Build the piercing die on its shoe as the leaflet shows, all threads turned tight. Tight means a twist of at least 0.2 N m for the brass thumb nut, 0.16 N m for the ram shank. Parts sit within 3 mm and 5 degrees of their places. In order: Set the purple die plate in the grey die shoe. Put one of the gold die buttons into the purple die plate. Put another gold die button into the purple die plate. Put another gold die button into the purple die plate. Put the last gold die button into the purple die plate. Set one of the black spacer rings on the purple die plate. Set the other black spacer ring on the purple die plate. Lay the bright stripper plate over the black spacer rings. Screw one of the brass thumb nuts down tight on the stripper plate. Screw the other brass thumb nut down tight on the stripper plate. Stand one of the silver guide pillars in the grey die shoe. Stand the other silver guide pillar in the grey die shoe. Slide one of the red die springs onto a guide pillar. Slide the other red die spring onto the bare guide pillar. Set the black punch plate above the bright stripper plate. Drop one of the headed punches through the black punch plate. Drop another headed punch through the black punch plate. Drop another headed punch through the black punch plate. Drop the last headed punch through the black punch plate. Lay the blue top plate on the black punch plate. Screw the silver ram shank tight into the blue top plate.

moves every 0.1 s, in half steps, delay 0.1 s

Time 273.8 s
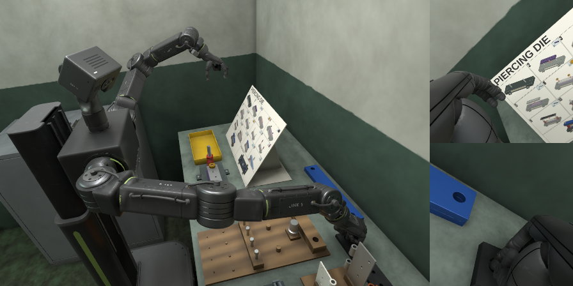C533 R583668367500600500599500484000t518537568i514540605m505537562r492533556l481532551e488608353 L493587522500600500402500481065t513500604i520422605m505422605r492466556l482467550e404571541

hold
hold
hold
R496482499
R496462499
R496438499
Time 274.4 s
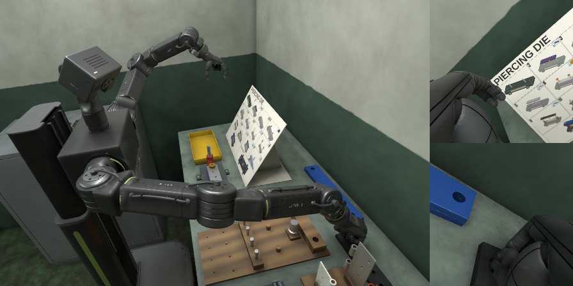C533 R583667367500600500599500484000t518537568i514540605m505537562r492533556l481532551e488607353 L493587522500600500402500481065t513500604i520422605m505422605r492466556l482467550e404571541

R496426499
R496428501e499462498
R498442499e499470502
R498464499
R498482499
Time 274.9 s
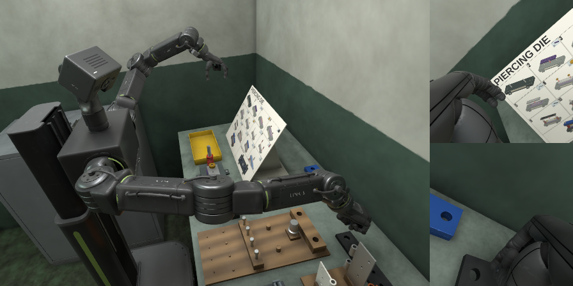C533 R583654367500600500599500484000t518537568i514540605m505537562r492533556l481532551e487600351 L493587522500600500402500481065t513500604i520422605m505422605r492466556l482467550e404571541

hold
hold
hold
R496514499
R496532499
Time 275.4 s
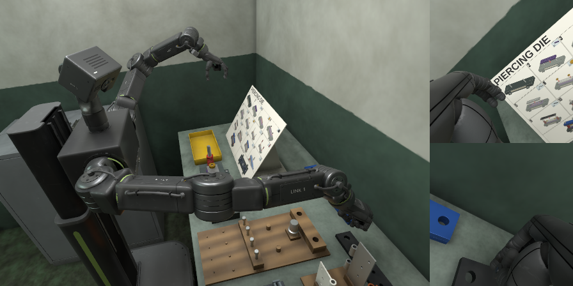C533 R583653367500600500599500484000t518537568i514540605m505536562r492533556l481532551e487599351 L493587522500600500402500481065t513500604i520422605m505422605r492466556l482467550e404571541

R496554499
R496564501
R496564501
R496552499
R498534499
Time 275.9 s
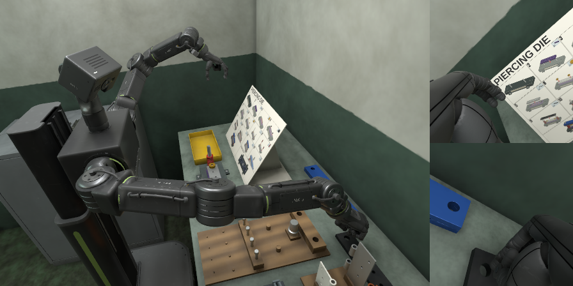C533 R583665367500600500599500484000t518537568i514540605m505537562r492533556l481532551e488606353 L493587522500600500402500481065t513500604i520422605m505422605r492466556l482467550e404571541

R496522499
hold
R496506499
hold
hold
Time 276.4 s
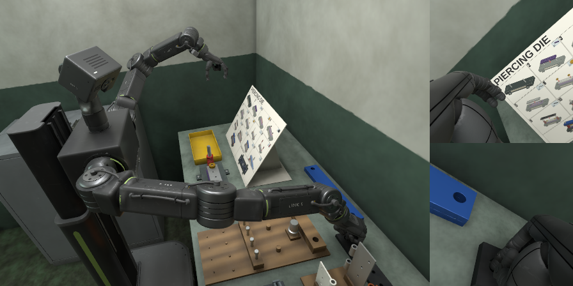C533 R583668367500600500599500484000t518537568i514540605m505537562r492533556l481532551e488608353 L493587522500600500402500481065t513500604i520422605m505422605r492466556l482467550e404571541

hold
R497498505
R495498512
R492498525
R488498541
R487498553i500499500e501488518
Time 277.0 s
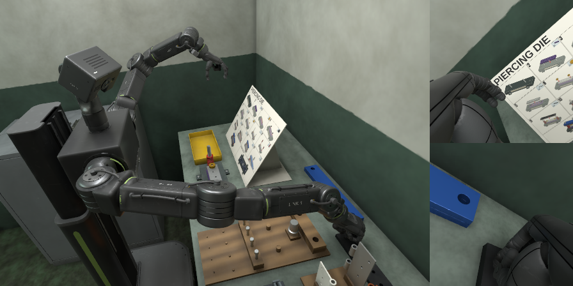C533 R582668369500600500599500483000t518537568i514543605m505537562r492533556l481532551e488607354 L493587522500600500402500481065t513500604i520422605m505422605r492466556l482467550e404571541

R485498566e505486526 L498500501
R486498570i501496499
R485498573
R484498571
R484498571i501494498
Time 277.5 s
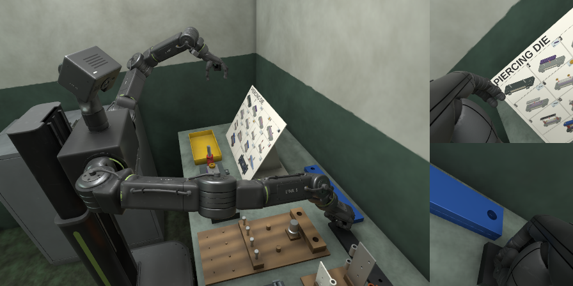C533 R580668382500600500599500483000t518537568i514543605m505536562r492533556l481532551e489605358 L493587522500600500402500481065t513500604i520422605m505422605r492466556l482467550e404571541

R483498569
R486498570i501494498
R486498564i501494498
R489498557i501494498
R491496536
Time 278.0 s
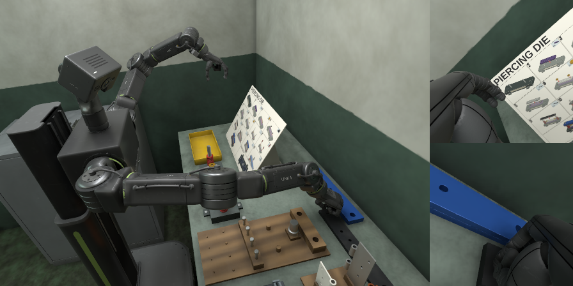C533 R578669394500600500599500483000t518537568i514540605m505537562r492533556l481532551e489605365 L493587522500600500402500481065t513500604i520422605m505422605r492466556l482467550e404571541

R494494516i501495498
R496484501
R497474497
R497466497i501496499
R495468497i500501501
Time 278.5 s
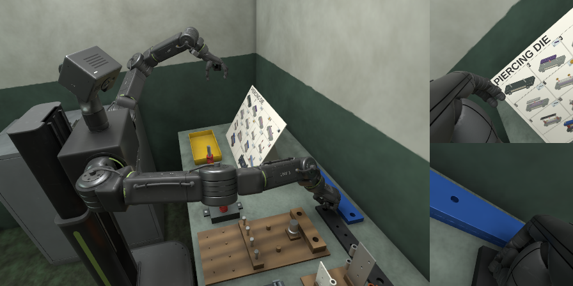C533 R578665396500600500599500484000t518537568i515536603m505537562r492533556l481532551e489603365 L493587522500600500402500481065t513500604i520422605m505422605r492466556l482467550e403571542

R498478499i499504501e500486506
R498488499i499502501
Ri499503501
Ri500501500
Ri500501500
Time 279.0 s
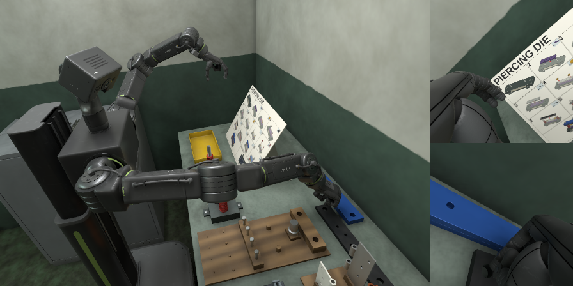C533 R578663396500600500599500484000t518537568i515540604m505537562r492533556l481532551e489601365 L493587522500600500402500481065t513500604i520422605m505422605r492466556l482467550e404571541

hold
Rt500500502i499503502m500500501
Rt499499515i499515504m500501510
Rt497484532i500531504m499512529
Rt496465534i504539500m499537540l501500500
Rt496456521i504530498m500549531
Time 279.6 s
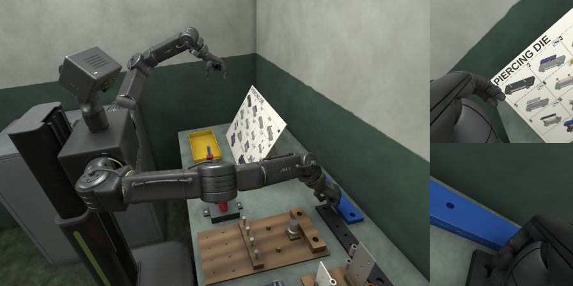C533 R578663396500600500599500484007t516531591i514561608m504541583r492533556l481532551e489601365 L493587522500600500402500481065t513500604i520422605m505422605r492466556l482467550e404571541

Ri505522496m501541514
Rt499482498m501523501
hold
hold
hold
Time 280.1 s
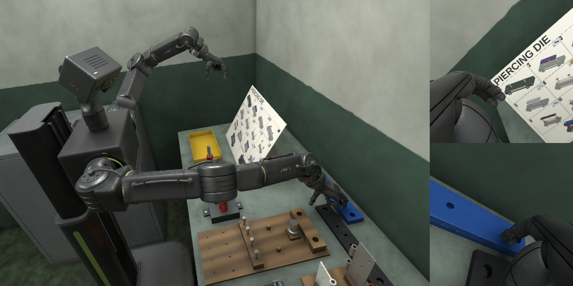C533 R578663396500600500599500484081t513490603i519589605m505589605r492533556l482532551e489601365 L493587522500600500402500481065t513500604i520422605m505422605r492466556l482467550e404571541

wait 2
R500492477498494499500t500508501i501496501m500495500
R506484453494486500500t500510502i501491501m500489501
R512474420490474501500t500508501i500488501m500487501
R515468394487466499500t500506500i500492499m500494500
R518466381485462500500i500499499m500495500
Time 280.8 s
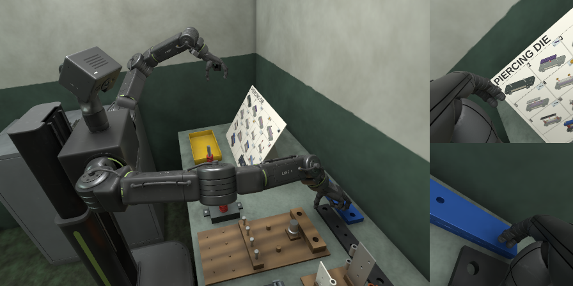C533 R579660388500600496600500493066t513499605i520577606m505578606r492533556l482532551e489600358 L493587522500600500402500481065t513500604i520422605m505422605r492466556l482467550e404571541

R517464379485462500500t499500500m500499500
R515470401487468499500t500506500i500498500m500495500r500501499l500501499
R509478425489476499500t500502500i500498500m500499500
R505488457t501505500i500498500m500498499r500500499
Rt500499500m500501500r500500501
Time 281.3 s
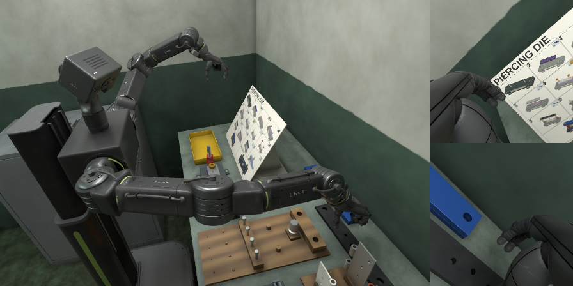C533 R583654367502599487599500516058t513504605i520575605m505575605r492534555l482533550e487601349 L493587522500600500402500481065t513500604i520422605m505422605r492466556l482467550e404571541

R498498494498498501500
hold
R496498499
hold
R498506499r500500499
R498522499
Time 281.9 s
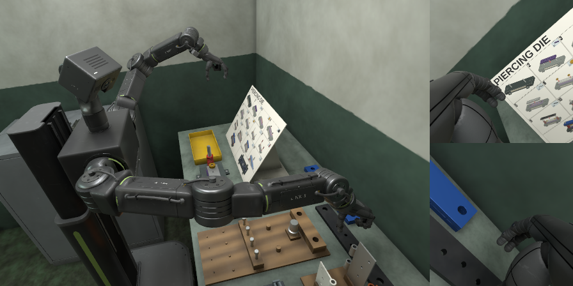C533 R583654366502599486598500518059t513503605i520575605m505575605r492534556l482533550e487602350 L493587522500600500402500481065t513500604i520422605m505422605r492466556l482467550e404571541

R498542499
R497560497500498500500e504528515
R497564497e503534518
R497558497
R497542497
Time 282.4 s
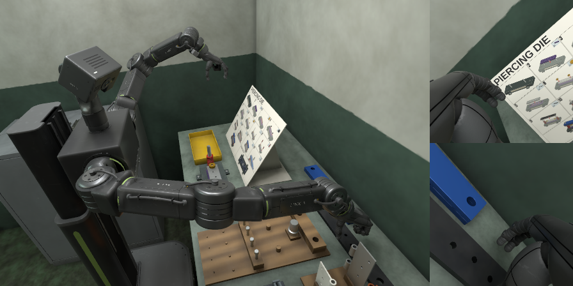C533 R583664366502599486598501518059t513503605i520575605m505575605r492534555l482533550e487607352 L493587522500600500402500481065t513500604i520422605m505422605r492466556l482467550e404571542

R498526499
Rt500504500i500495500m500495500
R496504501
Rt500504500i500495500m500495500
R496500499t500504500i500495500m500495500
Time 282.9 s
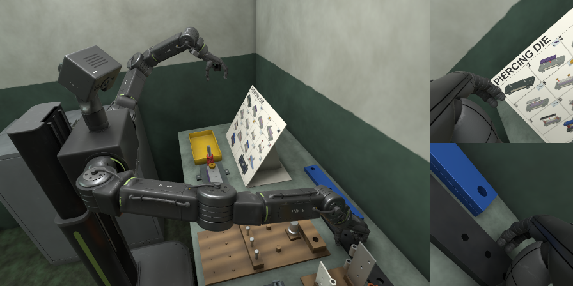C533 R583669365502599486598500518052t513506605i520571605m505571605r492534555l482533550e488609353 L493587522500600500402500481065t513500604i520422605m505422605r492466556l482467550e404571542

Rt500504500i500495500m500495500
Rt500504500i500495500m500495500
Rt500504500i500501500m501500500
Rt500506500i500497500m500497499
Rt501519497i499491499m500490497r500500498l501500499
Rt502530492i499483497m499483495l501500498
Rt503533491i498482497m500482495r500500497
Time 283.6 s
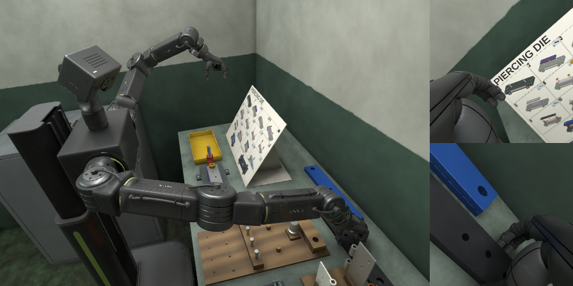C533 R583669365502599486598500518042t513512605i520567605m505567605r492534553l482533548e488609353 L493587522500600500402500481065t513500604i520422605m505422605r492466556l482467550e404571542

Rt503534489i498480496m500481494l500500498
Rr500500498l500500498
Ri499481496r500500498
Rr500500498l500500498
R496496499
R496490501r500500498l500501498
R495470504
R494446508
R491414527r500501498l500501499
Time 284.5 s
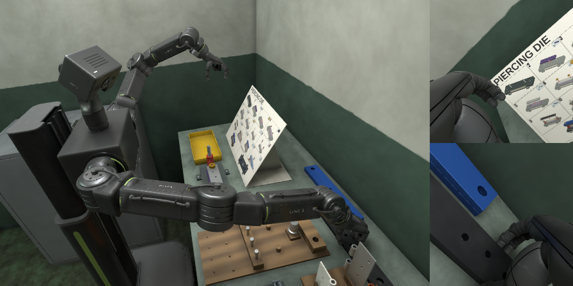C533 R583668366502599486598501518042t513512605i521567605m506567605r492534549l482534544e487608352 L493587522500600500402500481065t513500604i520422605m505422605r492466556l482467550e403571542

R486388549501500498500
R481366567e500430508
R479364576e499428519
R467370575e492426510
R447384570m498482495r500501499e486424493
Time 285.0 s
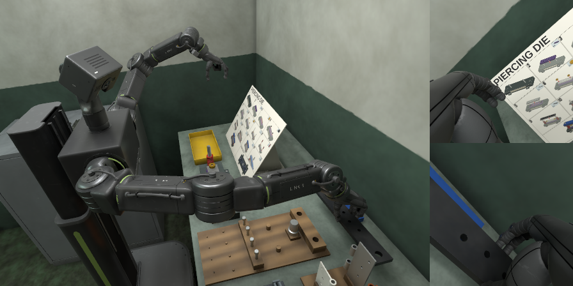C533 R582647376503599486598500518042t513512605i521567605m506567605r492535547l482535543e487594351 L493587522500600500402500481065t513500604i520422605m505422605r492466556l482467550e403571542

R416404556e473422462
R389422542e461426440
R372440533e454434432
R365450528e453446434
R365454528e453454442
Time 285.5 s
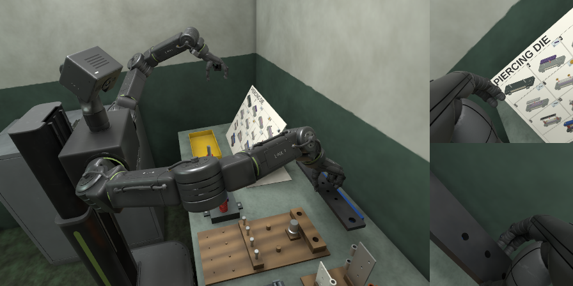C533 R563631387503599486598499518042t514512605i520567605m504566605r492535547l482535543e478579339 L493587522500600500402500481065t513500604i520422605m505422605r492466556l482467550e403571542

R365454528e456460452
R365454530e458462460
R363454531e462466467
R365462539e471468483
R370472550e479468498
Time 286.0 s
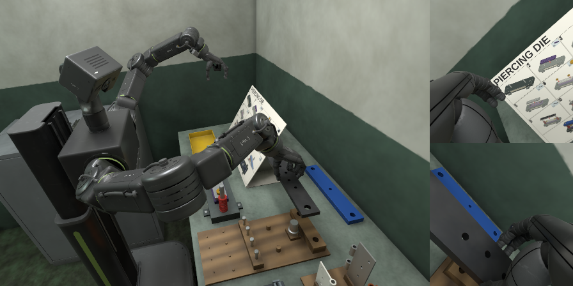C533 R536623393504599487598499518042t514512605i520567605m504566605r492535547l482535543e469571330 L493587522500600500402500481065t513500604i520422605m505422605r492466556l482467550e404571542

R380490568e492464523
R388504582e499450550
R394514591e507446571
R395518595e504438590
R397520594t500534489m500482494r499501500e502440601
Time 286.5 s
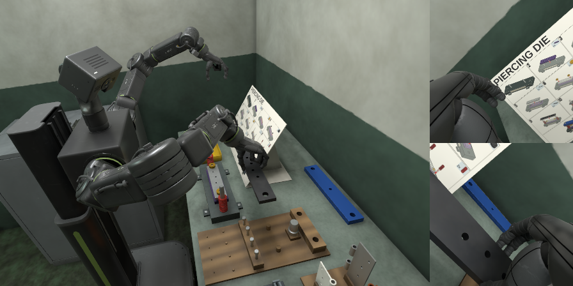C533 R513624408503599486598499518042t514512605i520567605m504566605r492535547l482535543e469562339 L493587522500600500402500481065t513500604i520422605m505422605r492466556l482467550e404571541

R399522594e501446610
R404520588e492446614
R412518580e488456609
R431512560e488470586
R453506540e495486557
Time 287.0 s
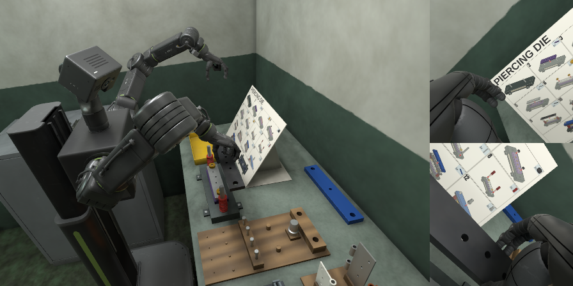C533 R493629426503599486598499518042t513512605i520566605m505566605r491536547l482535543e467551361 L493587523500600500402500481065t513500604i520422605m505422605r492466556l482467550e404571541

R473500522e498496532
R486494510e500500515
Re500500506
hold
hold
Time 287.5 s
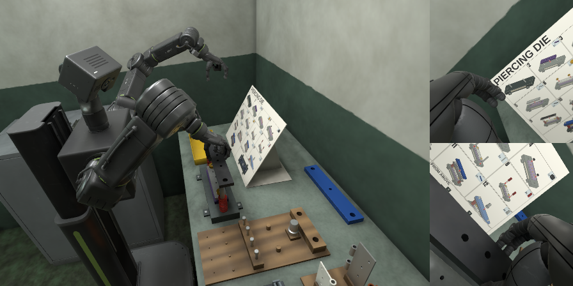C533 R489631431503599486598500518042t513512605i520566605m505566605r491536547l482535543e467550365 L493587522500600500402500481065t513500604i520422605m505422605r492466556l482467550e404571541

hold
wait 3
R497492497
R499492496
hold
hold
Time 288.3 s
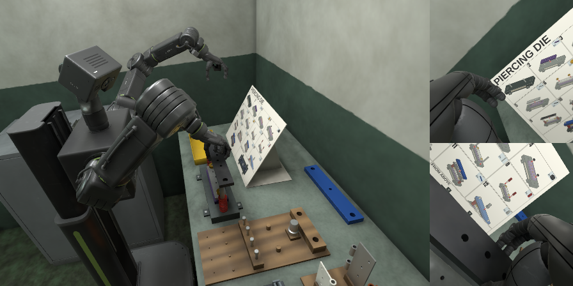C533 R489631431503599487598500518042t513512605i520566605m505566605r491536547l482535543e467550365 L493587523500600500402500481065t513500604i520422605m505422605r492466556l482467550e404571542

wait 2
R489494497
R480498495499500502500
R476500494
R476500494
R482500496
